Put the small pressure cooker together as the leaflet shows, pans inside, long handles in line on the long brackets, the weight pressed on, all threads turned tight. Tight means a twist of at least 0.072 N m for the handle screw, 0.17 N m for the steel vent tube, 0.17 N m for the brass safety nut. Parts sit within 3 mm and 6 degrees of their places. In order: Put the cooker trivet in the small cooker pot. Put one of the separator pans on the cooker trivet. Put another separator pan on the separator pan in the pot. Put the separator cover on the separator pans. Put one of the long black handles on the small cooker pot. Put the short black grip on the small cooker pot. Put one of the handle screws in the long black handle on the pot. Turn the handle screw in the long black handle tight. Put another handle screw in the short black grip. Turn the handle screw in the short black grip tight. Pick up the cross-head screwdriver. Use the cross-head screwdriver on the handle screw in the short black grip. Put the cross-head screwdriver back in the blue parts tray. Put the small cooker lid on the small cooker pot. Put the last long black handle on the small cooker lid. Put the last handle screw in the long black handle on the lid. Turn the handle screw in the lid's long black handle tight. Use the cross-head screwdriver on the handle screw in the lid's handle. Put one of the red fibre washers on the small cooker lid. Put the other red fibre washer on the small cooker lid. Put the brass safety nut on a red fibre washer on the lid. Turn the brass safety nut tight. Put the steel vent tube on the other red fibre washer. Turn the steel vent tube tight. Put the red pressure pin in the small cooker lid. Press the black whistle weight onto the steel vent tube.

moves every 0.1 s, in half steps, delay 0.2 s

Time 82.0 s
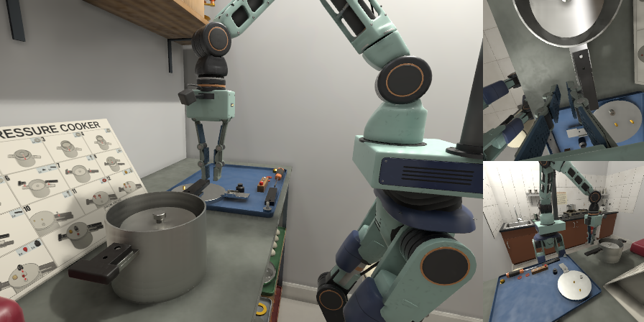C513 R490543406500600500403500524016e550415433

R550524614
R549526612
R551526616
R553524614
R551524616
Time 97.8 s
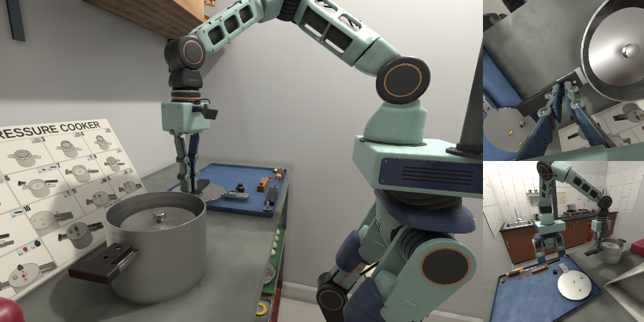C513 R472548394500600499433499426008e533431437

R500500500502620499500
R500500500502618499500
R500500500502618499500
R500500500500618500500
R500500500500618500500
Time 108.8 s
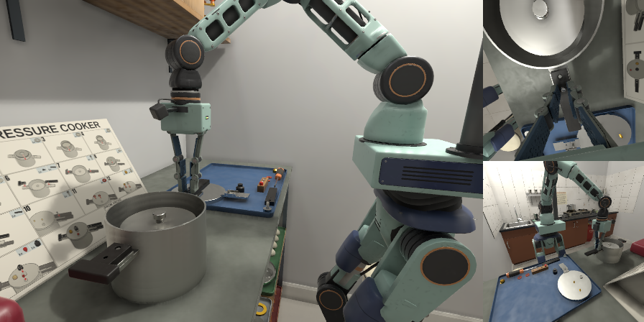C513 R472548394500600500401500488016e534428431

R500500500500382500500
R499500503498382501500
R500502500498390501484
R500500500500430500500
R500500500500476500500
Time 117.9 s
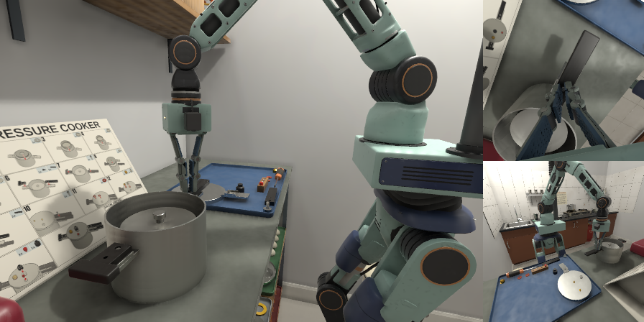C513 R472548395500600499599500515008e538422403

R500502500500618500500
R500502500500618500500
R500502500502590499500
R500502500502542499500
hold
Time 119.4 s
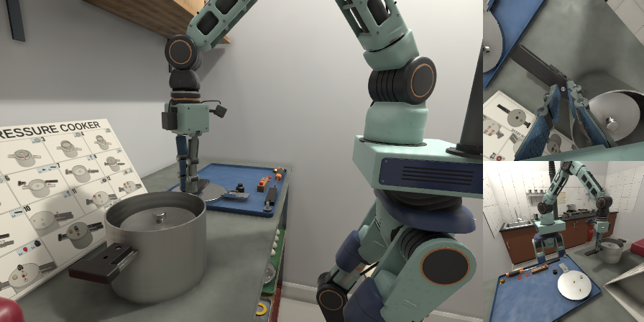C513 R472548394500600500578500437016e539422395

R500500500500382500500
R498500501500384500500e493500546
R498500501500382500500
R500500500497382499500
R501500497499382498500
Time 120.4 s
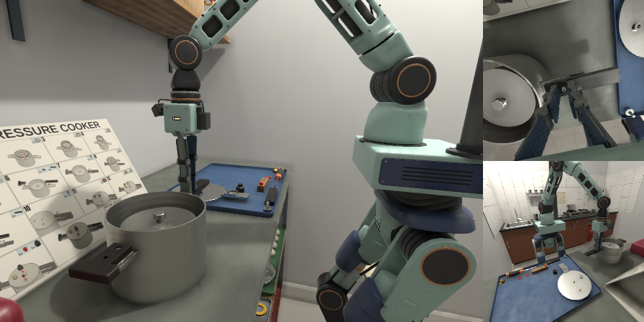C513 R472548395500600500500500600016e536423416

R500500500500382500500
R500500500500384500500
R500500500500382500500
R500500500498382501500
R500500500498382501500e491520547
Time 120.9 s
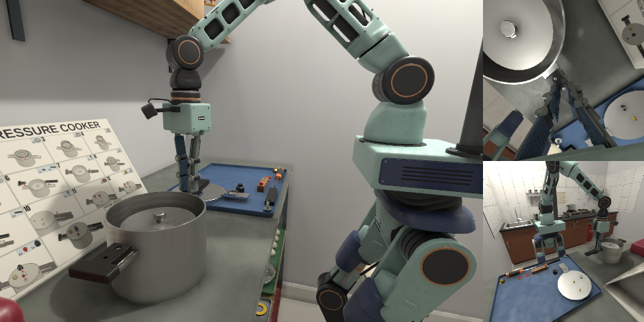C513 R472548394500600500410500544016e534426426

R500502500500382500500
R498502501500382500500
R500502500498380501500
R500502500498382501500
R500502500500390500484
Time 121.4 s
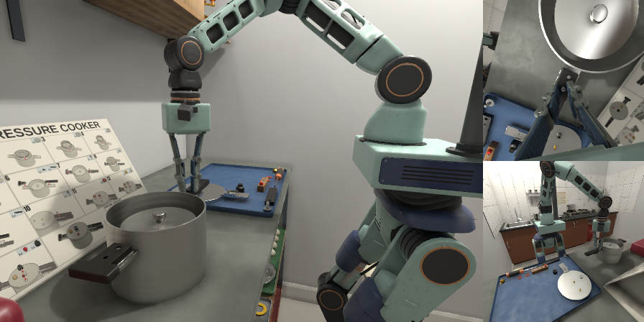C513 R472548394500600500422500437016e532432438

R500502500500432500500
hold
R500500500
R500500500500508500500
R500500500500548500500
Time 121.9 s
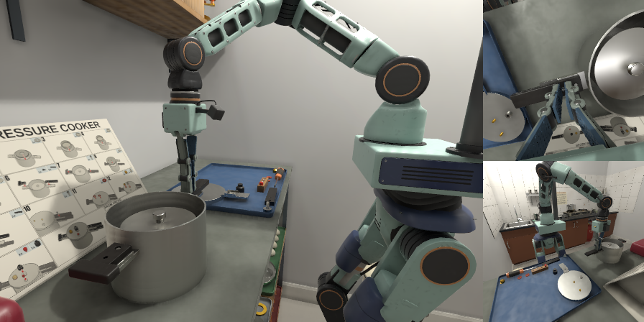C513 R472549395500600500476500403008e531436442

R500500500500590500500e506482477
R500500500500610500500
R500500500502614499500
R500500500502614499500
R500500500502612499500
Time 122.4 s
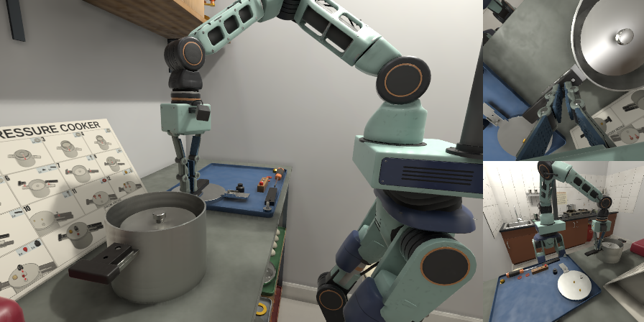C513 R472549395500600499420499440008e532431436

R500500500500612500500
R500500500502612499500
R500500500502614499500
R500500500502614499500
R500500500500612500500e506490469
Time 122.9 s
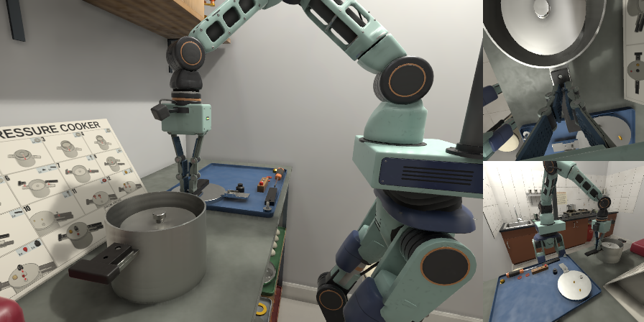C513 R472549395500600500409500541008e534426425

R500500500500612500500
R500500500500610500500
R500500500501612497500
R500500500499612498500
R500500500500612500500
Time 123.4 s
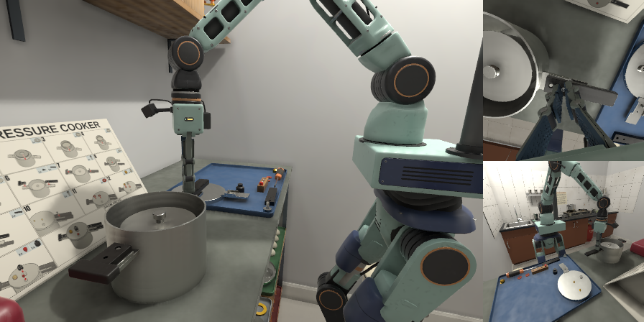C513 R472549395500600500493500600008e536423415

R500500500502614499500
R500500500502614499500
R500500500500610500500
R500500500500612500500
R500500500502612499500
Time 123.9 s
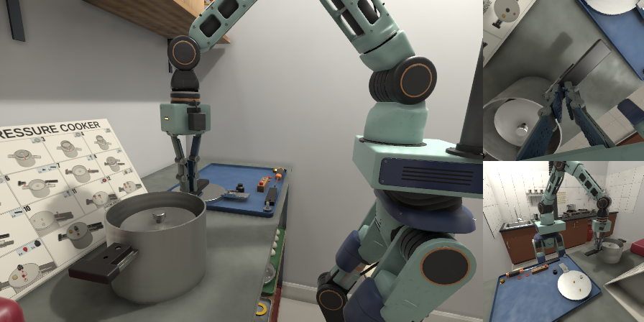C513 R472549395500600499584500554008e538422405

R500500500502612499500
R500500500500612500500e504500471
R500500500501612502500
R500500500502604499500
R500500500502596499500
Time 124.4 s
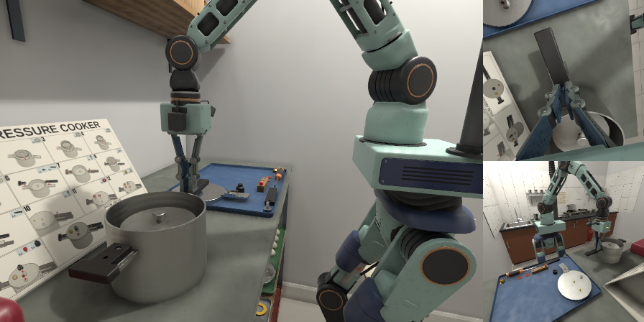C513 R472549395500600499582500443008e539422396

R500500500500590500500
R500500500501584502500
R500500500500552500500
hold
R500500500500502500500
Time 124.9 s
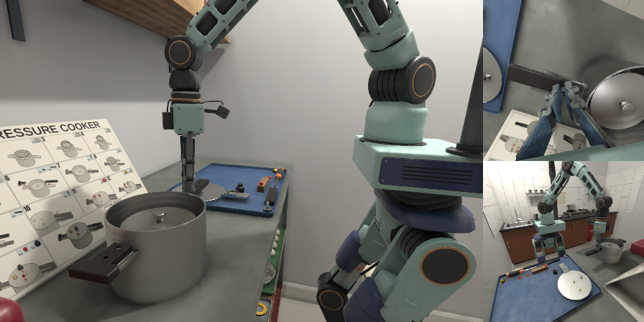C513 R472549395500600500522500402008e540423388

hold
R500500500500500500510
R500500500500500500508
hold
hold
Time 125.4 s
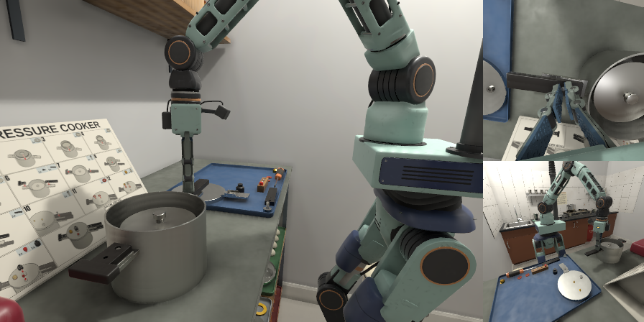C513 R472549394500600499519499402011e540423388

hold
hold
R500490500
R505478507500496500500
R521472537500482500500
R540476572500466500500
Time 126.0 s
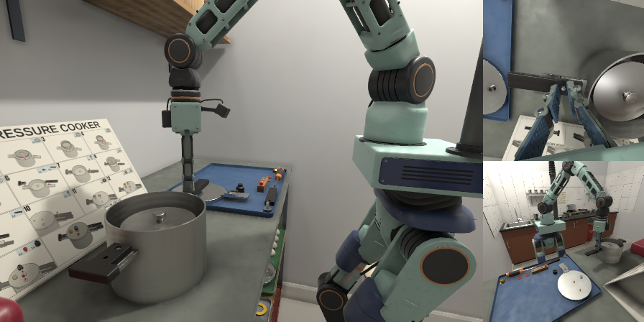C513 R473545396500600500522500402016e541422389

R553486594500454500500
R560498604500448500500
R564510609502444499500
R564516609502444499500
R561522606501446497500
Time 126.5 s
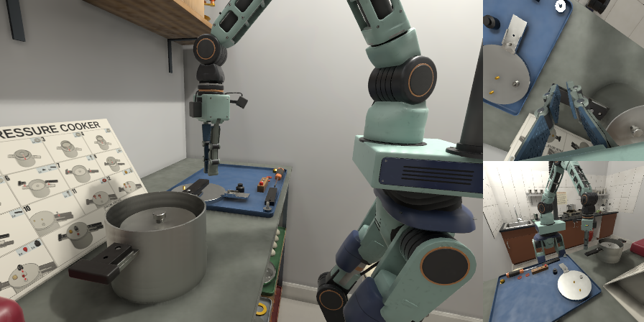C513 R487544420499600500559500419016e548413404

R561526606501446497500
R560528604500446500500
R562528608500446500500
R562528608500446500500
R561528606500446500500e514508580
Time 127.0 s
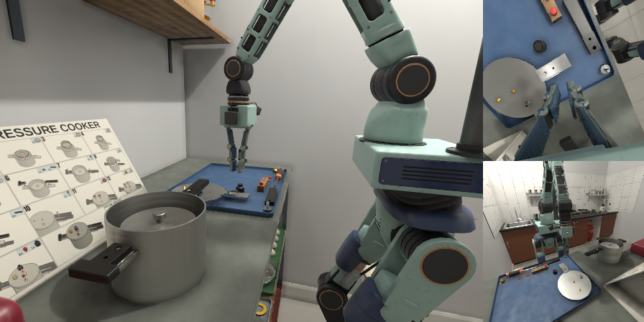C513 R506552451500600499593500463016e551412422

R561528606502446499500e518512582
R562528608502446499500e520516581
R558526601501448502500
R553524590500454500500
R537524564502468499500
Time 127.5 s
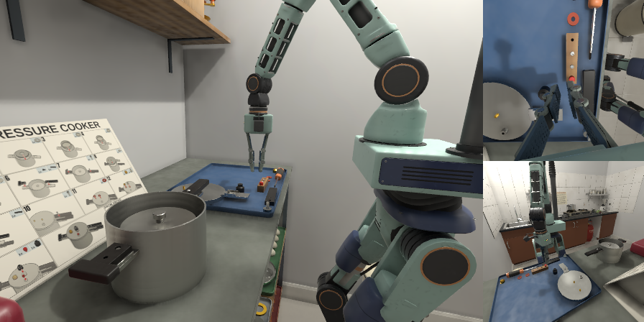C513 R521559477500600499600500508016e556416445

R520524532502482499500
R505514511
R501506502
hold
hold
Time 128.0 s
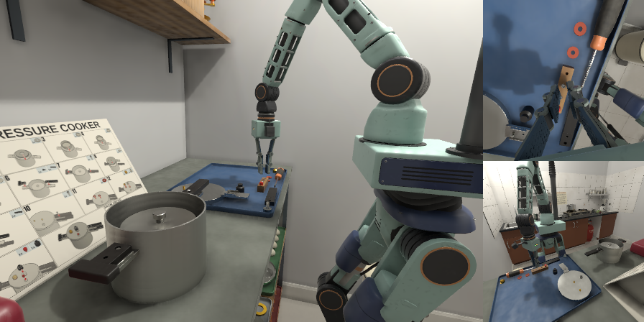C513 R527563486500600500597500524016e557419453

hold
R499512496
R500522490
R500530493
R501530497
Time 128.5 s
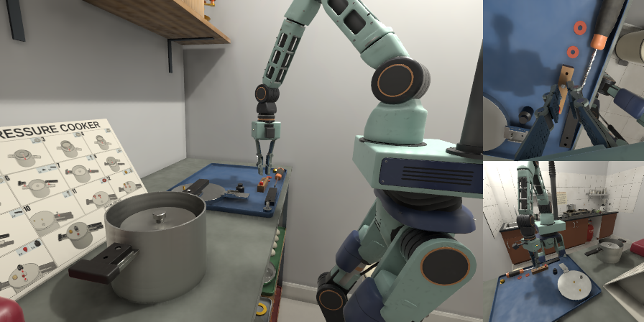C513 R527566485500600500597500524016e556420453

R500522500
R500510500
R500506500501500502492
hold
hold
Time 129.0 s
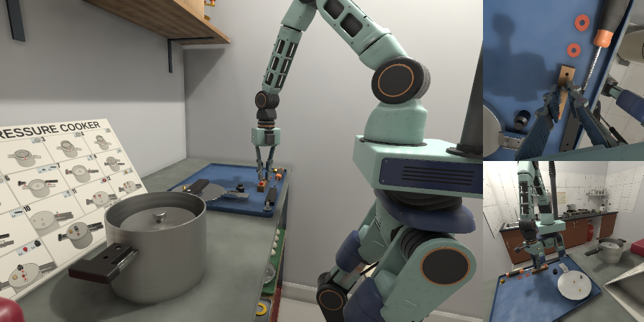C513 R527570485500600500597500524011e554423455

hold
hold
R500504500500500500497
hold
hold
R500494500
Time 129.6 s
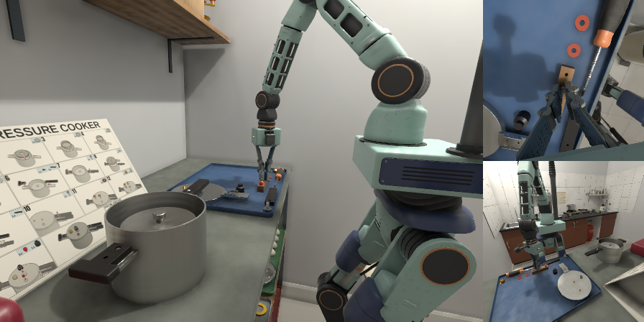C513 R527570485500600500597500524008e554423455

R499480498
R498456497500496500500
R495442489500490500500
R481448455500462500500
R463460416499430498500
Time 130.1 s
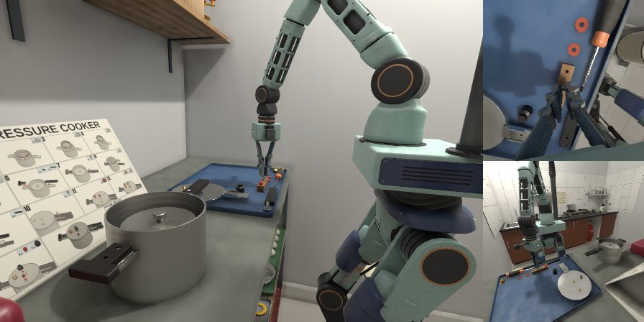C513 R526562484500600500596500528008e558417451

R454470398499414498500
R452474392500408500500
R452476392498408501500
R452476392497410499500
R451476391499408498500
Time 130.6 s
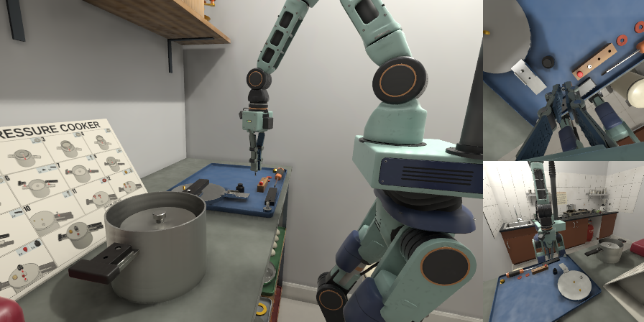C513 R513552455500600500541500591008e560411439

R452476392500410500500
R452474389498408501500
R453476394498410501500
R452476392497410499500
R452476392497410499500
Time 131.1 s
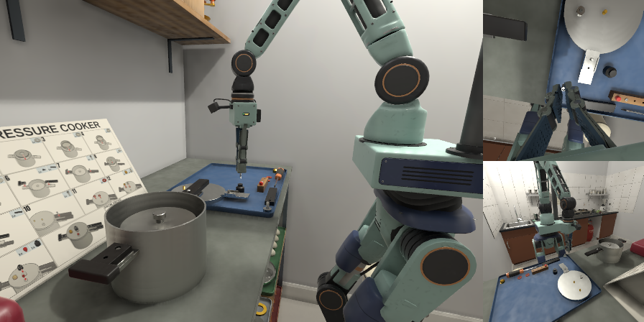C513 R501546428500600501463499593008e558410431

R453476394498410501500e471516496
R454476391498408501500
R452476392498408501500
R452478392498410501500
R453480394498410501500
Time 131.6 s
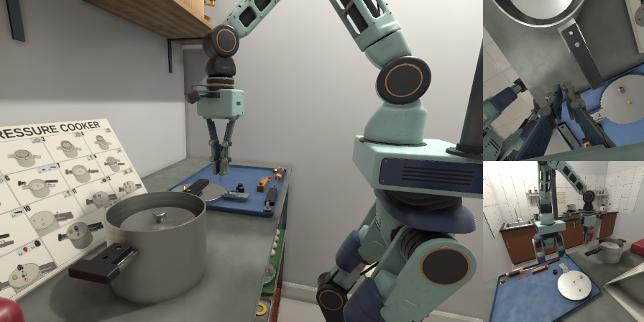C513 R486539396500600500403500523008e548415429

R454482391498408501500
R454490391498408501500
R452496389498406501500
R452500392498408501500
R452502392499408503500
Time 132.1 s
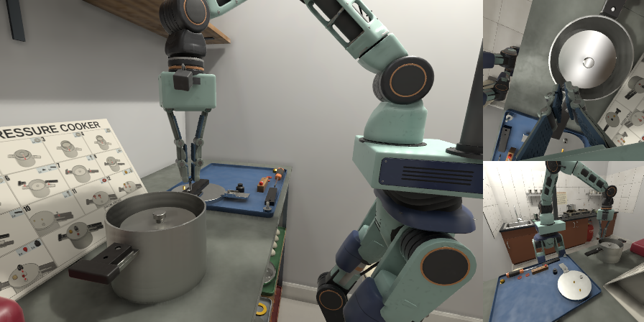C513 R474535368501600500416501446008e532428422

R451502391499406503500
R452504389499406503500
R454512395498410501500
R460522411498422501500
R475526442498448504500
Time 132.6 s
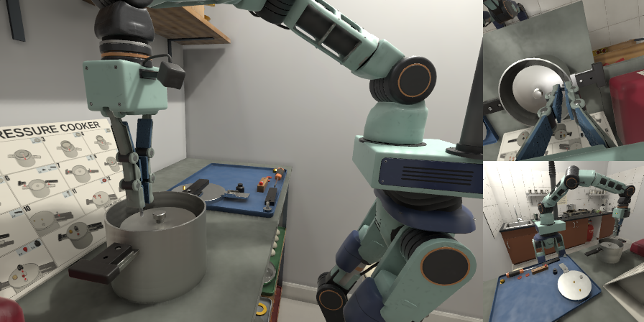C513 R460537336501600501496501400008e517449402

R488524472498476504500
R494514492
R497508499
R500502500
hold
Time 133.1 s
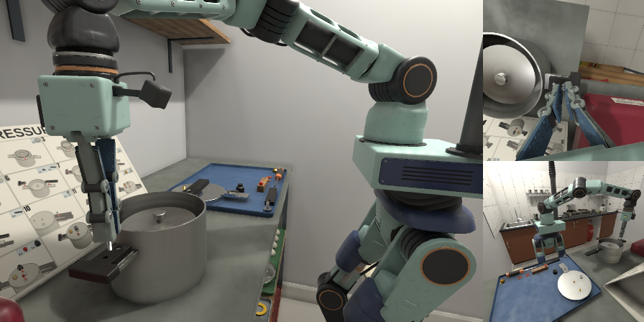C513 R457541330500600500514500401008e515457394

R500500500
hold
hold
R494502499
R491506497
R493506497
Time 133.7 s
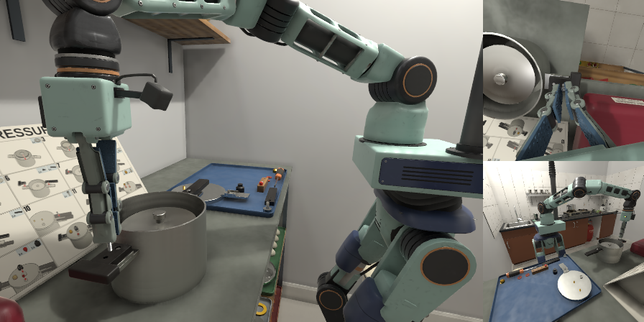C513 R457541330500600500513500401008e515457394

R496504498500498500500
hold
hold
hold
hold
R500502500
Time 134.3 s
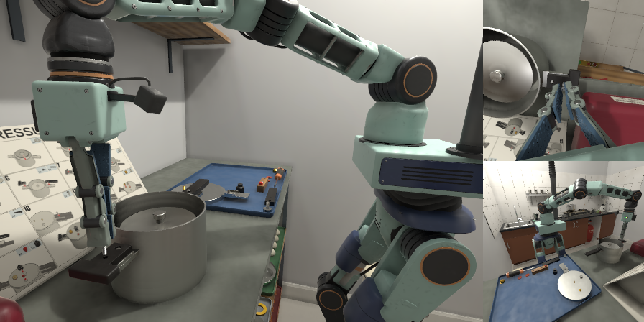C513 R456542330500600500514500401008e515459393

R500506500
R501510502
R500510500
R500510500
R500510500
R500510500
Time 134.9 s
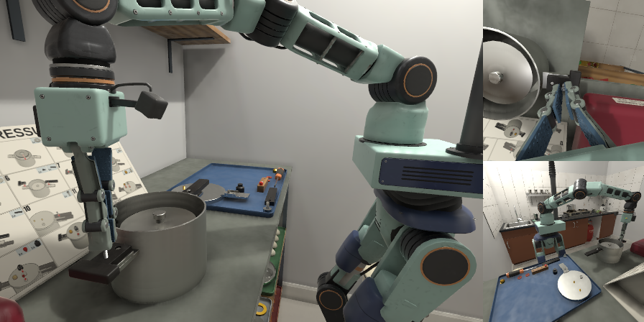C513 R456544330500600500514500401008e515460393

R500510500
R500510500
R500510500
R500500500
hold
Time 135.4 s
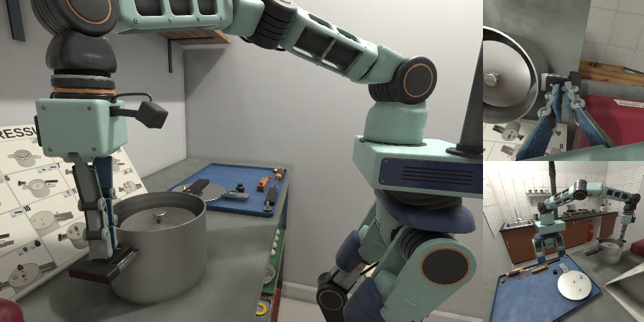C513 R456547330500600499514499401008e514461393

hold
hold
hold
hold
R499500503502508499500
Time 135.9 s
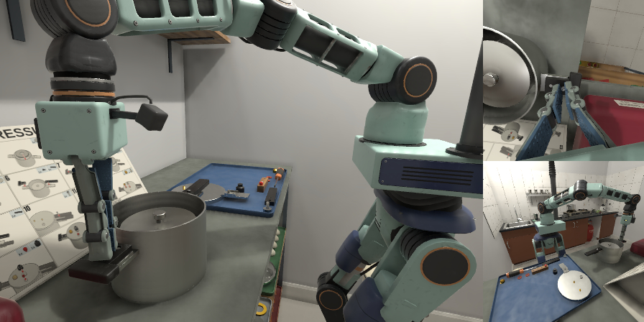C513 R456547330500600500514500401008e514461393

R499500503502550499500
R500500500500596500500
R500500500501614502500
R500500500500618500500
R500500500500618500500
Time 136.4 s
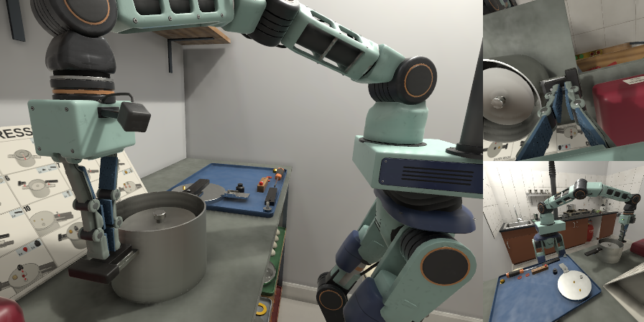C513 R456547330500600500456500410008e516458391

R501498502500620500500e506488491
R502500499502618499500
R500500500502616499500
R502500499500616500500
R502500499500618500500
